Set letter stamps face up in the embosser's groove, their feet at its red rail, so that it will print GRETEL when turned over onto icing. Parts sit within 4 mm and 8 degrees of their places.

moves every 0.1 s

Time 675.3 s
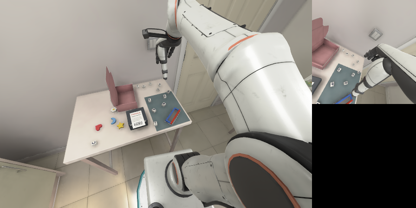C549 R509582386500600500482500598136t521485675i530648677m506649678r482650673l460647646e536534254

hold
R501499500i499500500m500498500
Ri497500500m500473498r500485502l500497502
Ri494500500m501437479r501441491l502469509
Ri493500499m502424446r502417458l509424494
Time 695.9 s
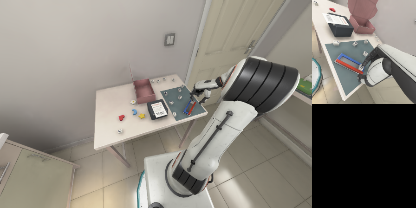C549 R577647384496600493419500559023t521535677i522597678m509562605r486557594l470556584e554540297

R505503497496500503500
R502504499498500501500
R500505499
R500506498
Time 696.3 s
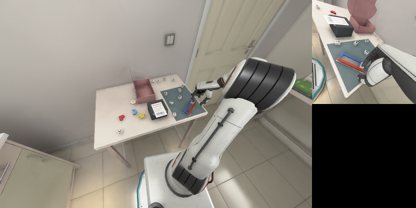C549 R579649383492599489419500559023t521535677i522597678m509562605r486557594l470556584e557542300

R500507498i499501500
R500508498
R500511497i499501501
R500514496499500499500i499502501
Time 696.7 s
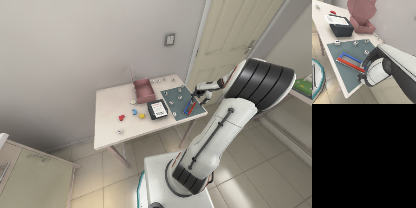C549 R579650383491599490419499559022t521535677i522596677m509562605r486557594l470556584e557542300

R501516496i499503501
R501518496i499504502
hold
Ri499505502
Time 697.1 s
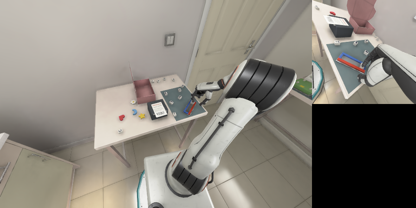C549 R579650383490599492420496559022t521535677i522595677m509562605r486557594l470556584e558542301

Ri499506502
hold
R500513497i499506502
R500503498i498507502
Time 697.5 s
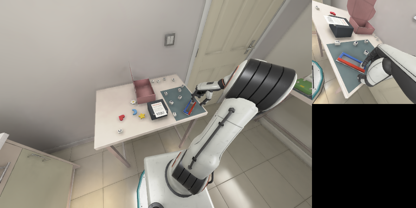C549 R579649383490599492420497559023t521535677i522597678m509562605r486557594l470556584e558542301

R499498500
R498495501i499505501
R498493502
R498490503i500497499
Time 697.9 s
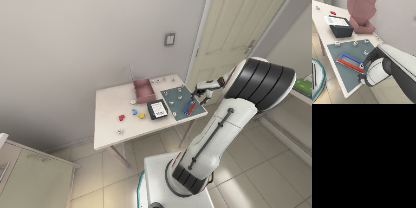C549 R578647383492599489419500559025t521535677i521602679m509562605r486557594l470556584e557542300

R496489508500502499500i500496499
R492490516500504499500
R487493528500506498500i500498499
R482497542501508497500
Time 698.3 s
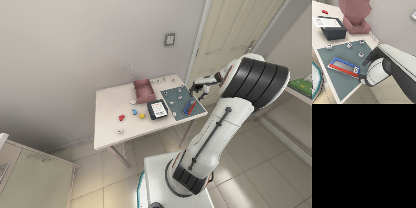C549 R574644393494599489424502565023t521535677i521598678m509562605r486557594l470556584e555542301

R478497551502510497500
R477496552503512497500
R477493552503512496500
R476492552503512496500
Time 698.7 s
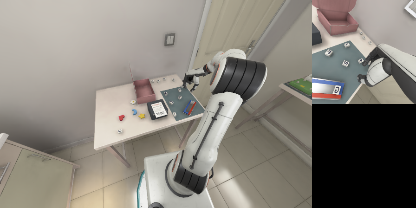C549 R565642416497599490436506577023t521535677i521598678m509562605r486557594l470556584e552545309

R476492552504513496500
R476494552505513496500
R475496552506513496500
R474499551506513495500
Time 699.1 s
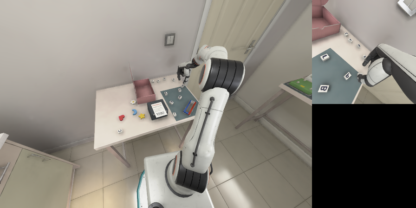C550 R555640439502600494453506588023t521535677i521598678m509562605r486557594l470556584e548549318

R474499549506512495500
R474498547506511496500
R478499539506509496500
R484502527505506497500
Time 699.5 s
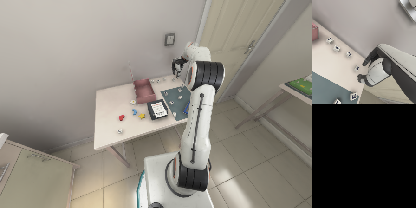C550 R545641458507600499467504594023t521535677i521598678m509562605r486557594l470556584e542556328

R491504515504504498500
R496506507
R499505502
R500504500
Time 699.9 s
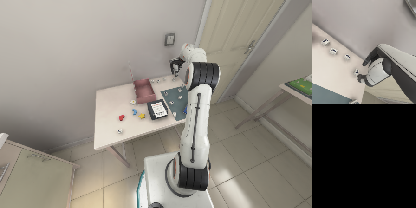C550 R543643462508600501469502595023t521535677i521598678m509562605r486557594l470556584e541558330

R500502500
hold
hold
hold
R500502498
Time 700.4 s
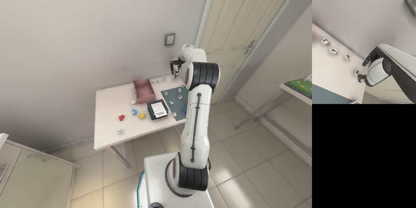C550 R543644462508600501469501595023t521535677i521598678m509562605r486557594l470556584e541558330

R500507498
R500513499
R500517499
R500517499
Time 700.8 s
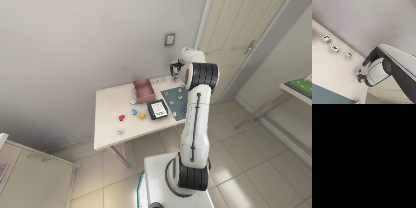C550 R543650462508600501469502595023t521535677i521598678m509562605r486557594l470556584e541559331

R500515498
R500511498
R500507499
hold
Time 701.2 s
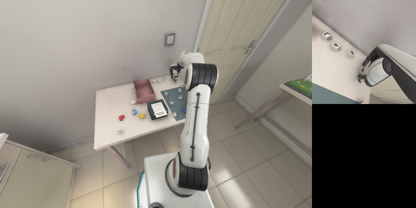C550 R543655461508600501469501595023t521535677i521598678m509562605r486557594l470556584e541560332

R500500499
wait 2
Rt500505500i500496500
Rt500511500i500490500
Rt500512500i501489500
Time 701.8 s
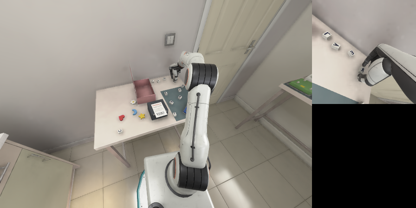C550 R543655461508600501469501595016t521540677i521594678m509562605r486557594l470556584e541560332

Rt500501500i500499500
Rt500503499i500497499m500500498r500500498l500500499
Rt501507498i501493498m500499495r500500496l500500496
Rt501510498i501490498m500499495r500500496l501501496
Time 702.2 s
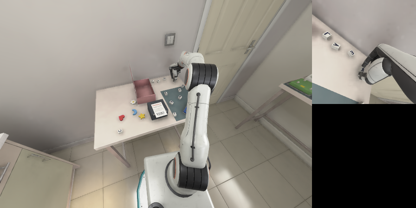C550 R543655461508600501469501595008t521545676i522588677m509561602r486557591l470556582e541560332

Rt501509498m500500495r500500496l501501496
Rm500500495r500500496l501501497
Rt501509498r500500496l501501497
Rm500500496r500501496l500501497
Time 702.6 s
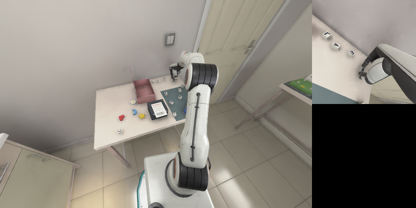C550 R543655461508600501469501595007t521546676i522588678m509561597r486557586l470557578e541560332

Rm500500496r500501496l500501497
hold
R500498499m500500496r499501496l500501497
R501495499
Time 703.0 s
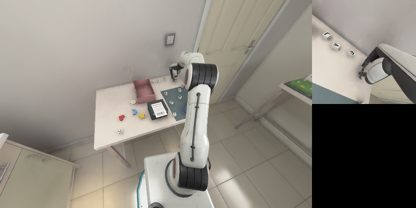C550 R543654461508600501469501595007t521546676i522588678m509562592r486559582l469559574e541560332

R501491498m500501497r500501497l500501498
R502489495500499500500m500502498r500502498
R504488489500497500500
R507488482499496501500
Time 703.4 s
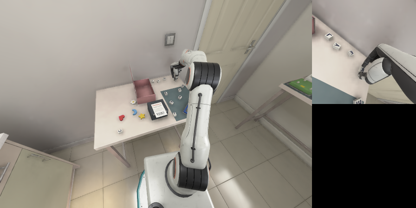C550 R544650458508600502466501594008t521546676i522588678m510564589r486560580l469559573e541558330

R512490471498493501500
R518492457498489501500
R521492447498487501500
R520490445497487501500
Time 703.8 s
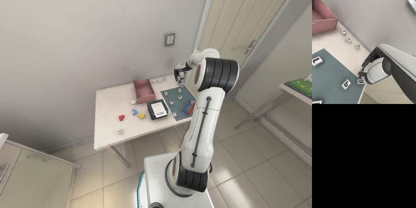C550 R552646440507600501451502587008t521546676i522588678m510564589r486560580l469559572e544549319

R519489444497486500500
R518488445498486500500
R517491445498486501500
R517495443499486501500
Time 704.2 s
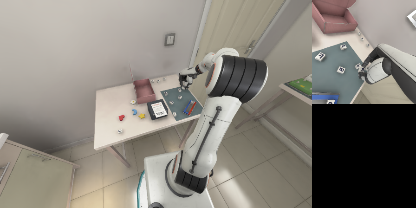C549 R560642416507600503434502575008t521546676i522588678m510564589r486560580l469559572e546541304

R517497442499486501500
R517496442499487500500
R515496445499489500500
R513497450499491501500
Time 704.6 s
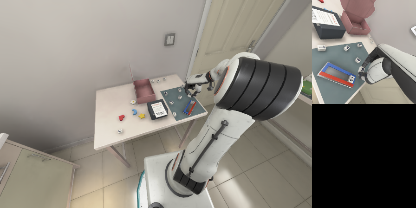C549 R566641392506600507422500562008t521546676i522588678m510564589r486560580l469559572e545536290

R510501461498493501500
R507506475498495500500
R504509486
R502510493498499500500
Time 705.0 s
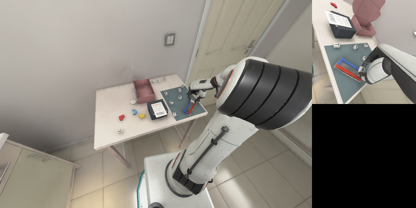C549 R569643383505600507418500558008t521546676i522588678m510564589r486560580l469559572e544535285

R501510496
R500508498
R500504499
hold
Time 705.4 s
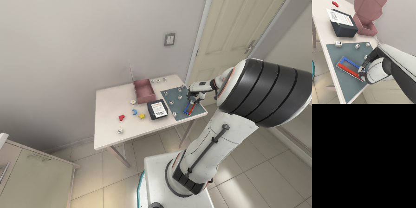C549 R569646382505600506418501557008t521546676i522588678m510564589r486560580l469559572e545535286

hold
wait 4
R500500500500499500500
R500502500
R499504500
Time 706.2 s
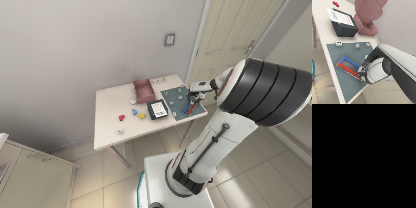C549 R569647382505600506418501557008t521546676i522588678m510564589r486560580l469559572e545535287

R499505500
R500505500
R501504501
R502503502
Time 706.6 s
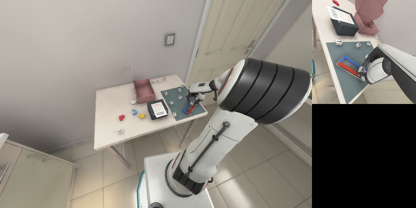C549 R569649383505600506418501557008t521546676i522588678m510564589r486560580l469559572e546536288

R501503502
R500504500
R500505500t499508498i501491498r499501499
R501505500
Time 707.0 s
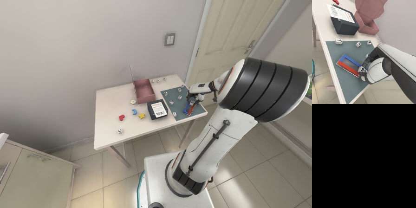C549 R570651383505600506418501557008t522546676i522588678m510564589r486561579l469559572e547536289

R501505499
hold
R500499500
hold
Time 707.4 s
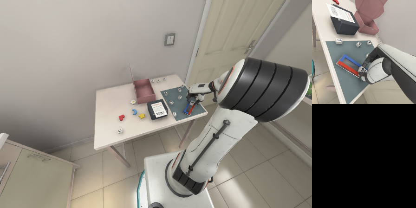C549 R569651383505600506418501557008t521546676i522588678m510564589r485561579l469559572e547536290

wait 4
R501500499t500505498i501494498
Rt500501500i500499500
Rt500499500i500501500l500500501
Rt500498500i500501500l500500501
Rt500498500i500502500l501500500
R500500500t500497500i500502500l501500500
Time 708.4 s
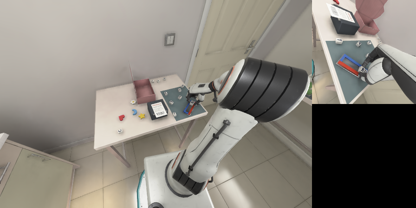C549 R570651383505600506418501557011t521544676i522590678m510564589r485561579l468559573e547536289

Rt500494500i499506500m500500503r500499502l501499502
Ri499506500m500496506r501495505l501496504
Ri500503500m499500507r501497508l500498504
Rm499500505r500499505l501498508
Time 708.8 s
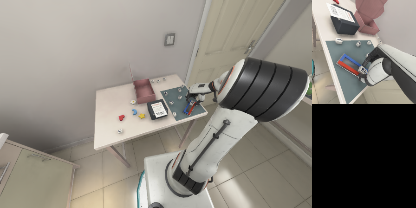C549 R570652383505600506418501557019t521538676i521596678m509561595r486557584l469556576e547536290

Rm500500503r500500504
Rm500502505r500500503l501499506
Rm500502505r500500503
Rm500502505r500500503
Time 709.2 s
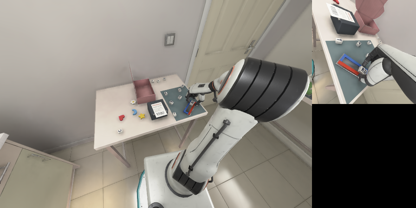C549 R570652383505600506418501557020t521538676i522596678m509563600r486557590l469555584e547536290

Rm500500503r500500503
R500499499t500497501i499502500r500500503
R500496500499500501500m500499502
R501493500498500502500t500497500
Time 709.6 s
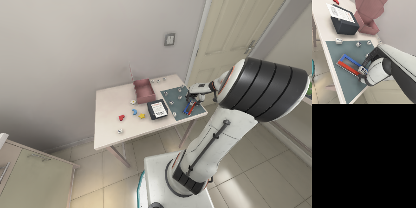C549 R570651383505600506418501557023t521536677i521597678m509563604r486557593l470555584e547536290

R502490499496500503500
R505490497494500503500m500499501
R509491495494500504500
R512495493494500504500
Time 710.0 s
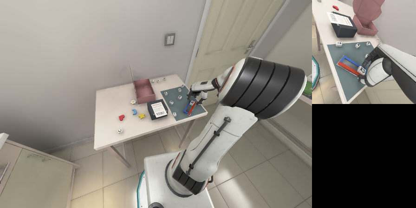C549 R572647382500600499418501557024t521535677i521598678m509562605r486557593l470555584e549537292

R513498493494500504500
R511501494494500504500
R507503496495500503500
R502504498496500502500
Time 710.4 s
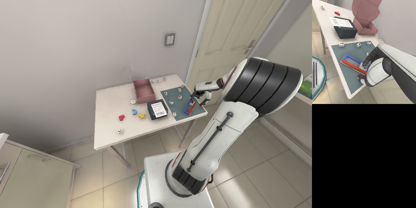C549 R576647379494599491418500557024t521535677i521598678m509562605r486557593l470555584e554540296

R500505499
R500506499
R500508499i500501500
R500509498
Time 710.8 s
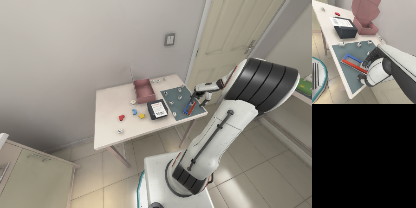C549 R576649379492599489418500557023t521535677i521597678m509562605r486557593l470555584e555541298

R500510497
R501512497
R501515496
R501517496i500502501
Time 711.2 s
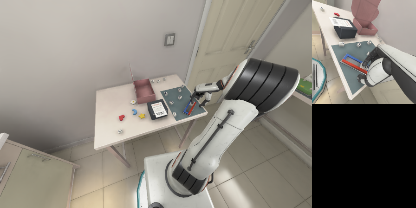C549 R576650379491599491418498557023t521535676i522597677m509562605r486557593l470555584e556541298

R501517496
Ri499503501
hold
Ri499504502
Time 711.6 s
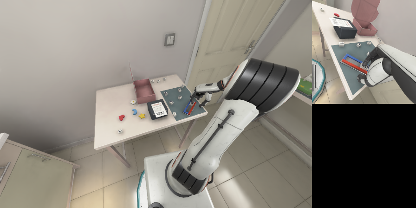C549 R576650379490599492418496557023t521535676i522597677m509562605r486557593l470555584e556541298

R500514496
R500506498
R499499499
R499497500
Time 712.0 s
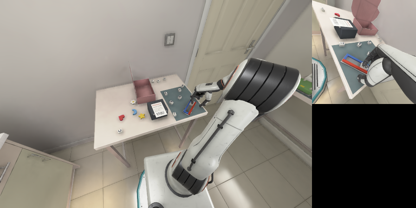C549 R576649378492599490418499557024t521535676i521600679m509562605r486557593l470555584e555541298

R498494501
R497491503500499498500
R495488507i500498499
R490488515502498499500
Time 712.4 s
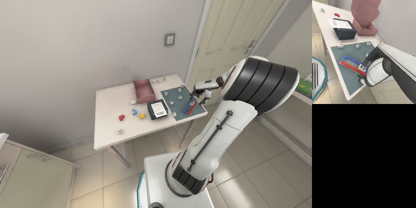C549 R575645381494599490417501556024t521535676i521599678m509562605r486557593l470555584e554540297

R484489525503496498500
R476492537504494497500
R470495545506492497500
R468497547507491497500
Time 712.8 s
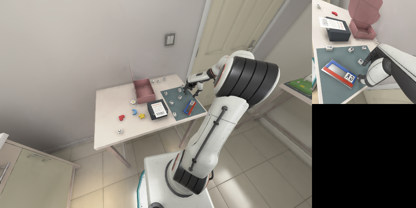C549 R564642398499600495412501547024t521535676i521598678m509562605r486557593l470555584e552542303

R468497547508491497500
R468496546509491497500
R468495546510491497500
R468495546511492497500
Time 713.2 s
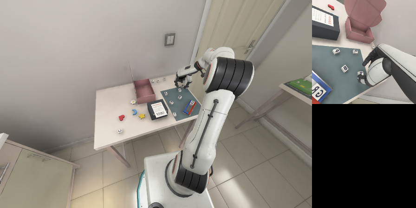C549 R550641420504600507406501534024t521535676i521598678m509562605r486557593l470555584e549547314

R468497546512492497500
R468499546513492498500
R468501546513492498500
R468501545513493498500
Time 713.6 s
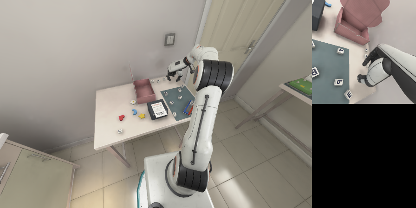C550 R536641441506597523403501523024t521535676i521598678m509562605r486557593l470555584e545553324

R468500544513494498500
R469499543513495498500
R472499538512497499500
R479501528509498500500
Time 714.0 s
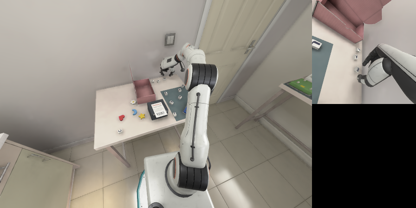C550 R523641460507592538401501516024t521535676i521598678m509562605r486557593l470555584e541561333

R487503518507499500500
R494505509
R498505503
R500505501
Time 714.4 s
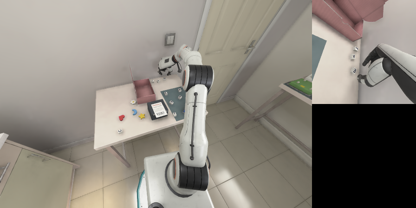C550 R520643464507591542401500516024t521535676i521598678m509562605r486557593l470555584e540563335

R501503500
R501501499
R501499499501499500500
hold
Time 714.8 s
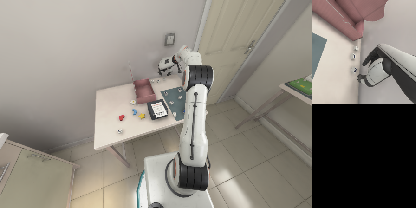C550 R521644464507590543401500515024t521535676i521598678m509562605r486557593l470555584e540564335

R500499499
R500500499
R500503499
R500507499500499500500
R500513499
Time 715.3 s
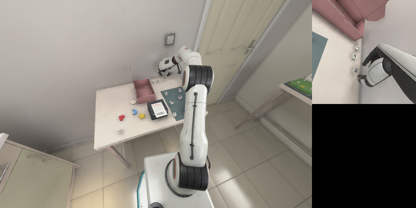C550 R521646464506590543401500515024t521535676i521598678m509562605r486557593l470555584e540564336

R501517499500499500500
R500518499500499500500
R500515499
R500510499
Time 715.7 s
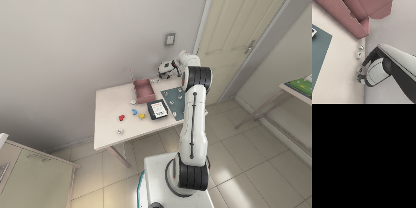C550 R521653464506590543401500513024t521535676i521598678m509562605r486557593l470555584e540566338

R500505499
R500501499
R500500499
hold
hold
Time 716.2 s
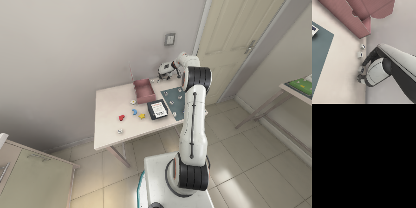C550 R521655464506590543401500513024t521535676i521598678m509562605r486557593l470555584e540567338

Rt500503500i500496500
Rt500509500i500490500
Rt500511500i500488500
Rt500511500i500494500
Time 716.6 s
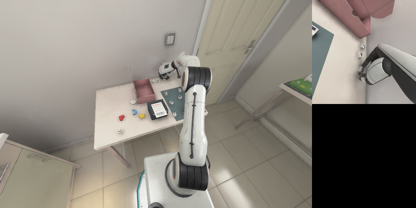C550 R521655464506590543401500513010t521544677i522588678m509562605r486557593l470555584e540567338

Rt500503500i501495500
Rt501500499i501496499
Rt501502498i501492497m500500497r500500498l501500498
Rt501508498i501490497m500499495r500500496l501501496
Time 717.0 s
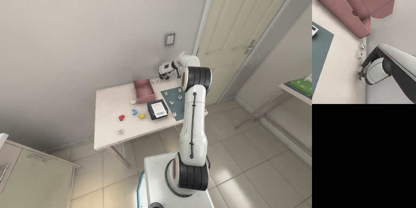C550 R521655464506590543401500513009t521543676i522586677m509562604r486557592l470555583e540567338

Rt501510498r500500496
Ri501493498m500500495r500500496l501501496
Ri501492498m500500495r500500496l501501497
Rr500501496l501501497
